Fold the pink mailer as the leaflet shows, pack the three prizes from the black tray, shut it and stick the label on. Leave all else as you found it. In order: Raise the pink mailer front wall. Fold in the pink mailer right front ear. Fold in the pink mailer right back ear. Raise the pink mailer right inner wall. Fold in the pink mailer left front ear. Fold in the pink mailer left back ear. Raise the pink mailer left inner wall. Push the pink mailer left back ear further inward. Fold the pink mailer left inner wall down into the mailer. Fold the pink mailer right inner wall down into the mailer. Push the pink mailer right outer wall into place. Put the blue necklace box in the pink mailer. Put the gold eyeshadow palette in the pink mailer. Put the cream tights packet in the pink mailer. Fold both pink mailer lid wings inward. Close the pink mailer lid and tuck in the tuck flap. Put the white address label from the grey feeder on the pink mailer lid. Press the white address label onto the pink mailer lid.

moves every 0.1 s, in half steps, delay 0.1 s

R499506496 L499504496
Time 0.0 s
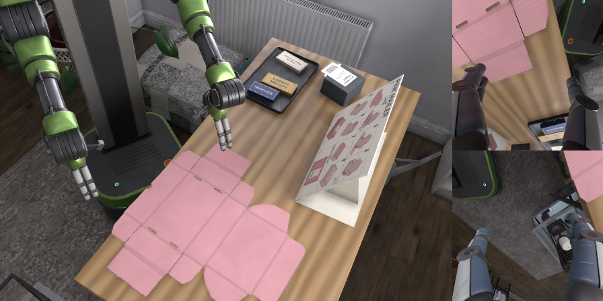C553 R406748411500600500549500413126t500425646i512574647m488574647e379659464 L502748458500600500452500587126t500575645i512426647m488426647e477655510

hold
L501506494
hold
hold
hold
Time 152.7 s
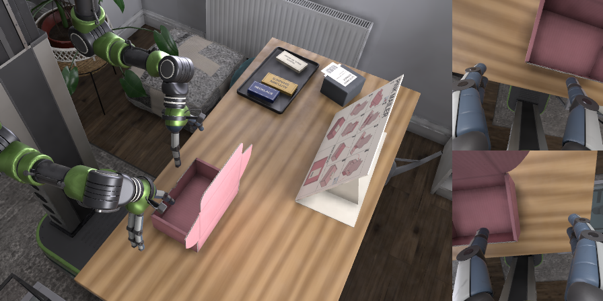C553 R464739370520597488449500414126t500425646i512573647m488574647e366699398 L482738436523597491465500406126t500575646i512426647m488426647e404697505

R449502414t500511500i500489500 L559510582502484500500t500497501i500502501m500502501
R447500411t500510499i500490499m500491499 L553510575502470502500t500489503i500509502m500509502
R446502409t500511499i500490499m500490499 L549508570504460501500t500480503i500515503m500515503
R447502411t500511500i500489500m500489500 L548508568504456501500t500474504i500520504m500520504
R445502411t500512500i500488500m500489500 L548508568504456499500t500508497i500494498m500494498
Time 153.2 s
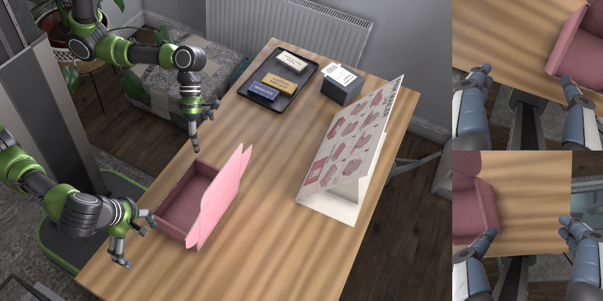C553 R454739354521597489450501414097t500442646i512556647m488557647e367699398 L493740451523597495479500402108t500562649i512436650m488436650e403697500

R447502417t500513500i500487500m500488500 L548508568504456499500t500519494i500487495m500487495
R463500443t500512500i500488500m500488500 L548508568502456500500t500521494m500486495
R482502472t500512500i500488500m500488500 L551508569502456500500
Rt500512500i500488500m500488500 L551508571502456500500t500503499
Rt500511500i500489500m500488500 L553508573502456500500i500499500
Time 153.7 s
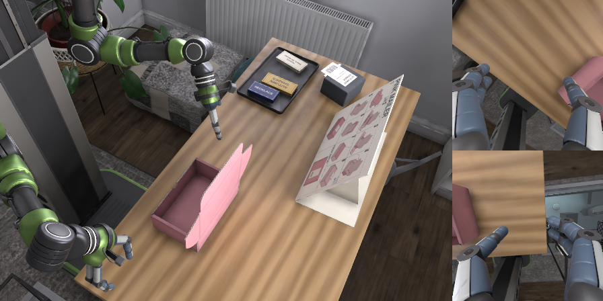C553 R445739338521597489450501414062t500460646i512539647m488541647e369699395 L504741466522597505513502401122t500570646i512431647m488431647e405698497

Rt500504500i500497500m500497500 L553510575502456500500
Rt500512497i500491498m500491498 L556508577502456498500
Rt500502500i500498500m500498500 L554508577500456498500
Rt500510498i500492499m500491499 L556508579500456498500
Rt500497501i500501501m500499501 L558510580500456498500
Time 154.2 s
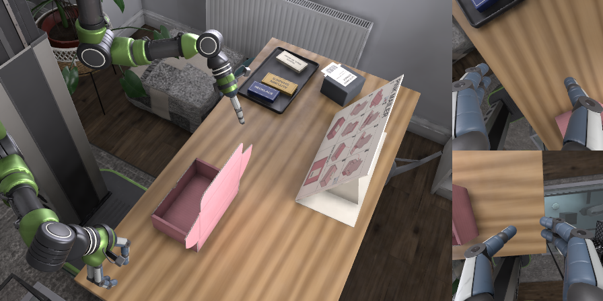C553 R445739338520597488449500414036t500474644i512527646m488528646e369699395 L517743482519597512546502411124t500571645i512430647m488430647e412699494

L561510584500456498500
L563508588500456498500
L564508590500456498500
Rm500501500 L566510591500458498500
L568510593500460498500
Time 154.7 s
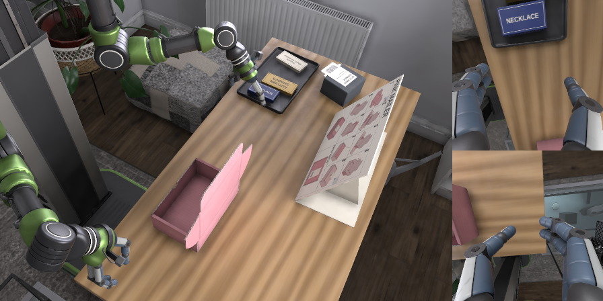C553 R445739338520597488449500414038t500472645i512527647m488527647e369699395 L530745501515598517573501432124t500571645i512430647m488430647e424699494

L571510597500472498500
L566508593500484498500
L546506566
hold
hold
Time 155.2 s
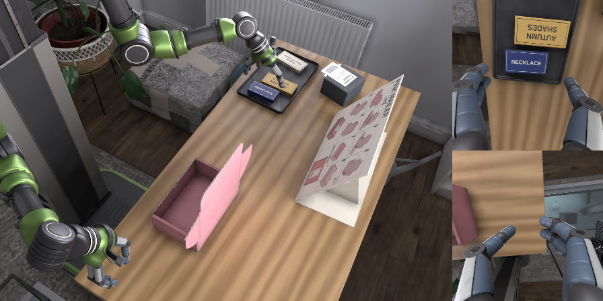C553 R445739339520597488449500414039t500472645i512527647m488528647e369699395 L545747521512598518585500447124t500571645i512430647m488430647e440698498

L498500500
hold
hold
hold
L498522502
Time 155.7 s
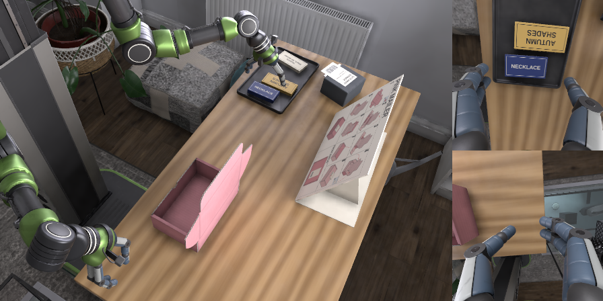C553 R445739339520597488449500414039t500472645i512527647m488528647e369699395 L546747522512597519585500447124t500571645i512430647m488430647e441697499

L499544504502498500500
L499560504
L501564504
L500564502
L498562502
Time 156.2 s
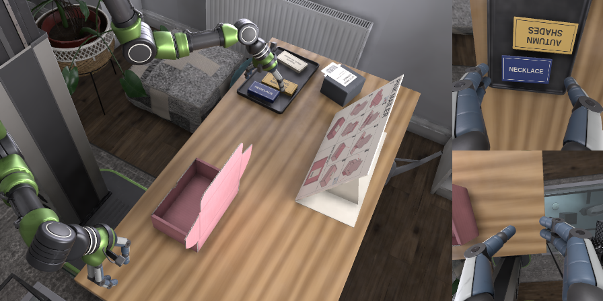C553 R445739339520597488449500414039t500472645i512527647m488528647e369699395 L546756523512597520585500448124t500571645i512430647m488430647e441697499

L498556502
L498546500
L498528500
hold
L498504500
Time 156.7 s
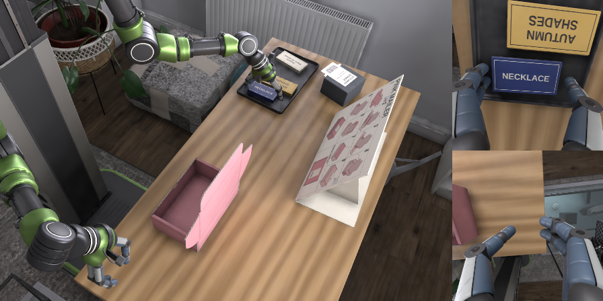C553 R445739339520597488449500414039t500472645i512527647m488528647e369699395 L546767523512597520585500448124t500571645i512430647m488430647e443697499

hold
hold
Lt500495500i500504500m500504500
Lt500488500i500512500m500512500
Lt500488500m500512500
Lt500488500i500511500m500511500
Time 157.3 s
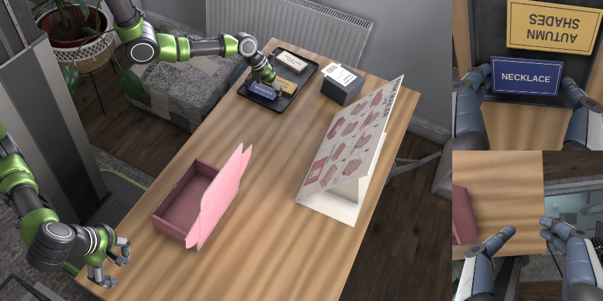C553 R445739339520597488449500414039t500472645i512527647m488528647e369699395 L546767523512597520585500448109t500564646i512437647m488438647e443697499

Lt500498501i500500501m500500501
Lt500491503i500505502m500505502
Lt500485503i500511502m500511502
Lt500484502i500513502m500513502
Lt500484501i500514501m500514501
hold
hold
Li500513502
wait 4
L498498500
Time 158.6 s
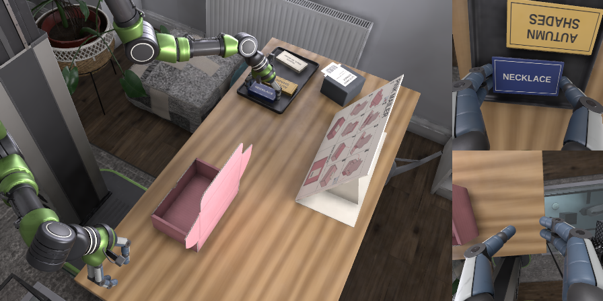C553 R445739339520597488449500414039t500472645i512527647m488528647e369699395 L546767523512597520585500448104t500560646i512439647m488439647e443697499

hold
hold
hold
L498488498
L498472498
L498448498
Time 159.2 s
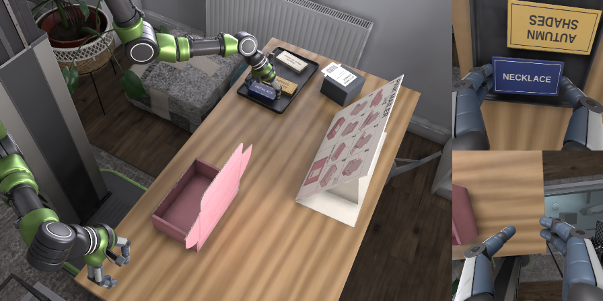C553 R445739339520597488449500414039t500472645i512527647m488528647e369699395 L546765523512597520585500448104t500560646i512439647m488439647e442697499

L495434495
L480442460
L463464425
L448482396500510502500
L445488389500522502500
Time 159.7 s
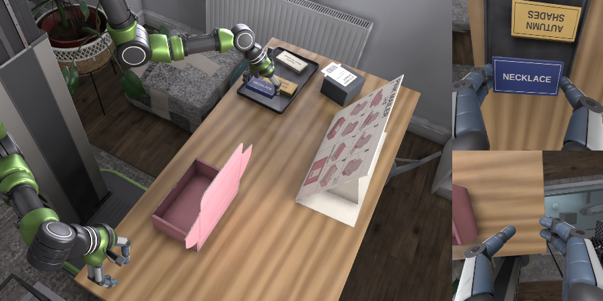C553 R445739339520597488449500414039t500472645i512527647m488528647e369699395 L542755515512597520585500448104t500560646i512439647m488439647e437698497

L445490389500534502500
L446490393500540502500
R498500500 L448490396500544502500
L451490398500544502500
L451492400498544502500
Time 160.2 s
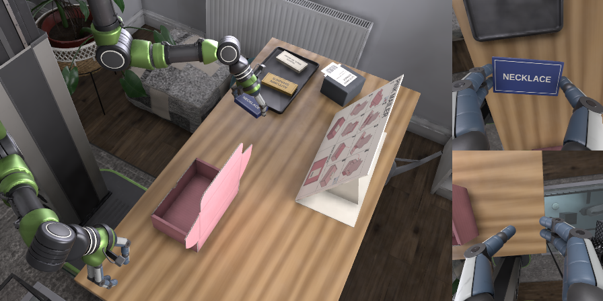C553 R445739338520597488449500414039t500472645i512527647m488528647e369699395 L531752490516597517568502427104t500560646i512439647m488439647e424699494

L451492402498544502500
L452492404498544502500
L454492406500544502500
L454492408498544502500
L456492409498544502500
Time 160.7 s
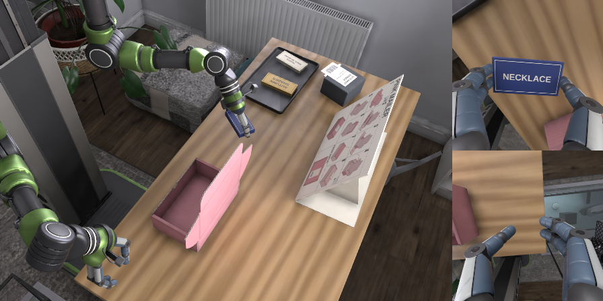C553 R445739338520597488449500414039t500472645i512527647m488528647e369699395 L520750468519597512540503408104t500560646i512439647m488439647e418699494

L455492412498544502500
L455492412498544500500
L455492414498544500500
L457492413498544500500
L457492413498544500500
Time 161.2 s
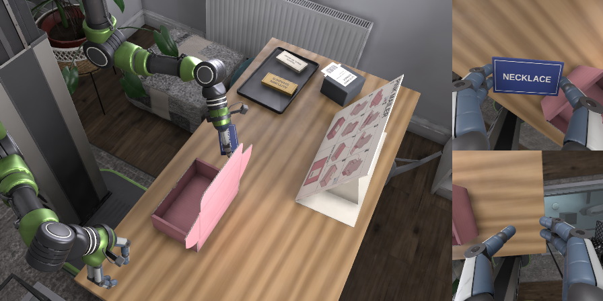C553 R445739338520597488449500414039t500472645i512527647m488528647e369699395 L511748448522597505507503400104t500560646i512439647m488439647e417699495

L459492411496544501500
L457492413496544501500
L457490413496542501500
L457490413498542500500
L457492411498542500500
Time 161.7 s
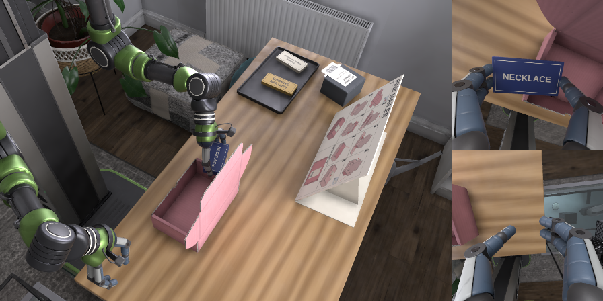C553 R445739338520597488449500414039t500472645i512527647m488528647e369699395 L500746426522597495470502405104t500560646i512439647m488439647e422699494

L456492407496540501500
L454492406496536503500
L451490400498524502500
L451490400
L463492429498504500500
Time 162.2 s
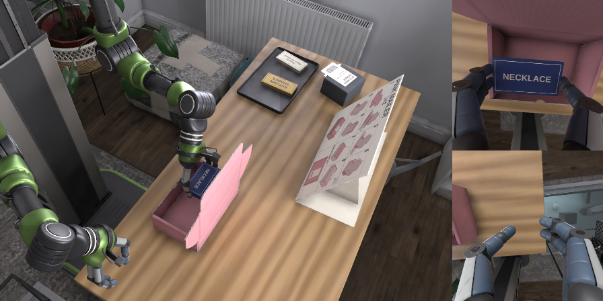C553 R445739338520597488449500414039t500472645i512527647m488528647e369699395 L490744404519598490449501414104t500560646i512439647m488439647e428699487

hold
hold
L498500502
hold
hold
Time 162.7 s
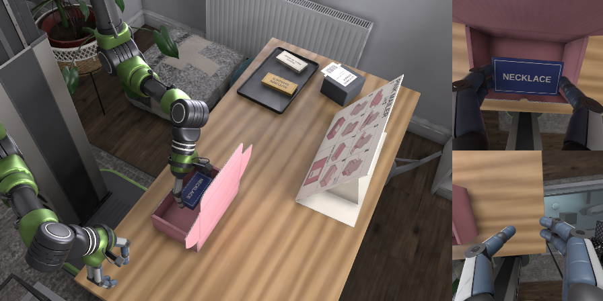C553 R445739338520597488449500414039t500472645i512527647m488528647e369699395 L488743400519597489449500414104t500560646i512439647m488439647e429699486

hold
L500502502
hold
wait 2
L500530502
L500558502
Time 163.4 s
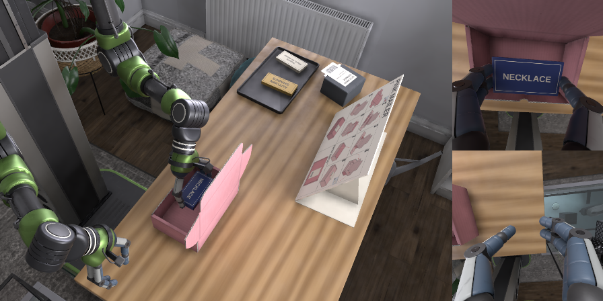C553 R445739338520597488449500414039t500472645i512527647m488528647e369699395 L488743400519597489449500414104t500560646i512439647m488439647e429699486

L500580502
L500582502
L500584502
L500580502500498500500
L498562502
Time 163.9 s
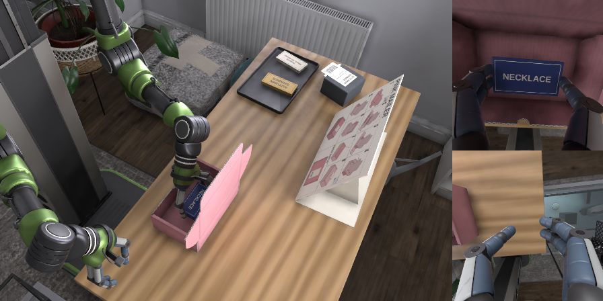C553 R445739338520597488449500414039t500472645i512527647m488528647e369699395 L488760400519598489449500414104t500560646i512439647m488439647e429699486

L498542502
L498524502
L500514502
L500508500
hold
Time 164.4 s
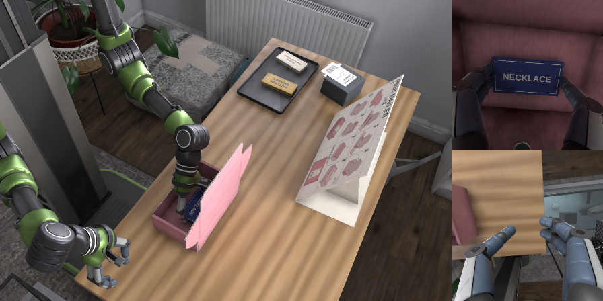C553 R445739338520597488449500414039t500472645i512527647m488528647e369699395 L488768400519598489449501414104t500560646i512439647m488439647e430699485

hold
L498500502
hold
Lt500489501i500510501m500511501
Lt500496501i500503501m500504501
Lt500501500i500499500m500499500
Lt500502500i500498500m500498500
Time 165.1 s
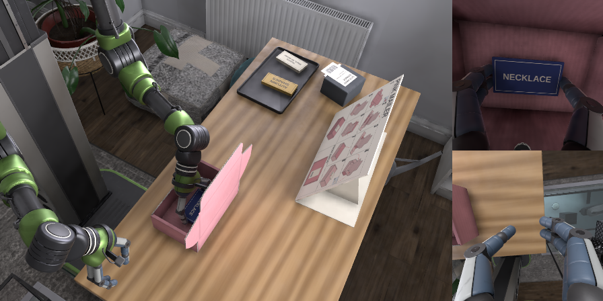C553 R445739338520597488449500414039t500472645i512527647m488528647e369699395 L488768400519598489449500414105t500561646i512438647m488439647e430699485

Lt500503500i500497500m500497500
Lt500503500i500496500m500496500
Lt500506500i500495500m500495500
Lt500504500i500498500m500497500
hold
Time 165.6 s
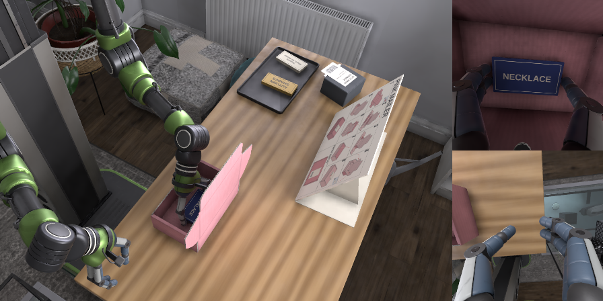C553 R445739338520597488449500414039t500472645i512527647m488528647e369699395 L488768400519598489449500414118t500567645i512432647m488433647e430699485

hold
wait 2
L498464500t500492500i500508500m500509500
L498426500t500488500i500511500m500512500
L500398500t500488500i500511500m500512500
L503400510t500489500i500511500m500512500
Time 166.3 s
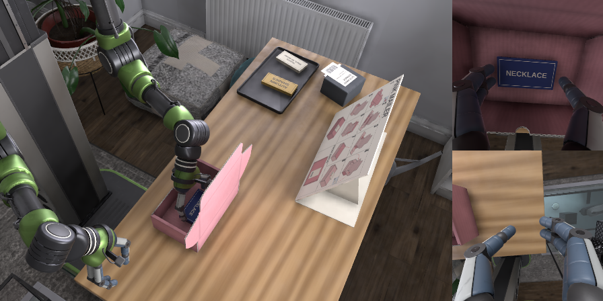C553 R445739338520597488449500414039t500472645i512527647m488528647e369699395 L488760400519597489449500414101t500559646i512441647m488441647e429699485

L520430542t500488500i500511500m500512500
L538466581t500499500i500500499m500501500
L552492608502498498500t500495500i500503500m500504500
L557500617501496496500i500503500m500503500
L557502617503492495500i500505500
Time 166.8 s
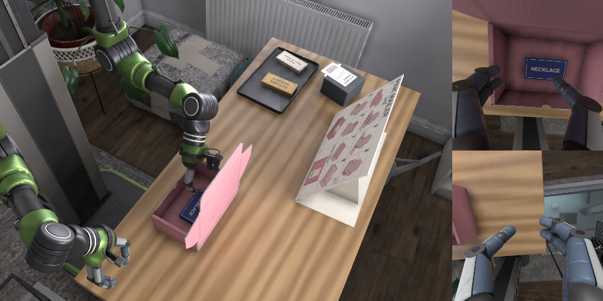C553 R445739338520597488449500414039t500472645i512527647m488528647e369699395 L497748416520597489450501413080t500549646i512450647m488452647e426699491

L557500617503490495500i500505500m500503500
L557500617503488495500t500494500i500504500m500505500
L557502617503488495500t500499500i500502500m500501500
L557502617505488495500
L557502617505488495500
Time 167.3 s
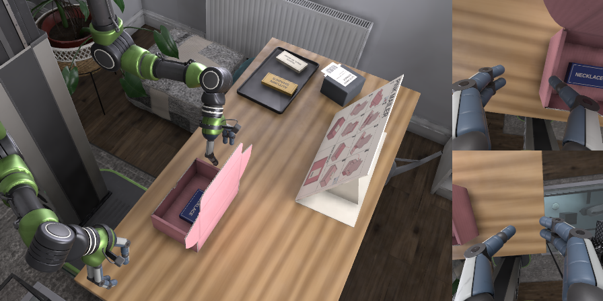C553 R445739338521597488449500414039t500472645i512527647m488528647e369699395 L508748439523597492457503410072t500544646i512455647m488456647e423699493

L559500617503488495500
L559502617504488497500
L559502617504488497500
L557502617502490498500
L557500617502492498500
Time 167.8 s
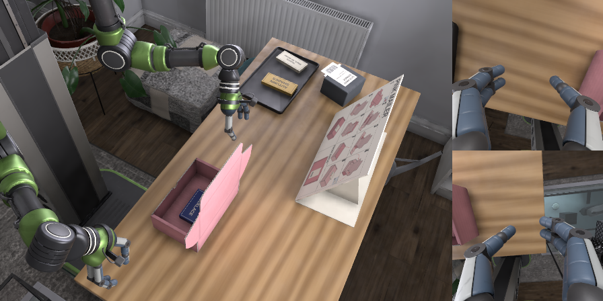C553 R445739338521597488449500414039t500472645i512527647m488528647e369699395 L522748465526596496465505407074t500546646i512455647m488455647e427699493

L560500619502492500500
L560500619
L557500617500494502500
L557500617498496502500
L557500617497498505500
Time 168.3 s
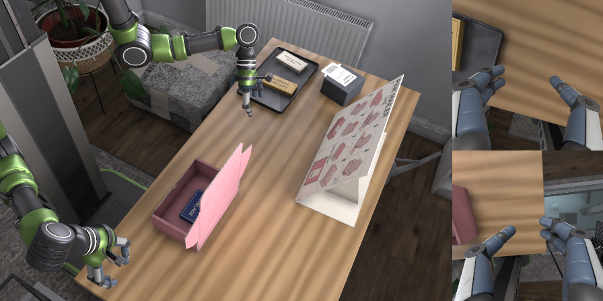C553 R445739338520597488449500414039t500472645i512527647m488528647e369699395 L535748491526597497470505405074t500546646i512455647m488455647e439698496

L559498617497500507500
L557498617495500507500
L557498617
L553498612498500502500
L535498576
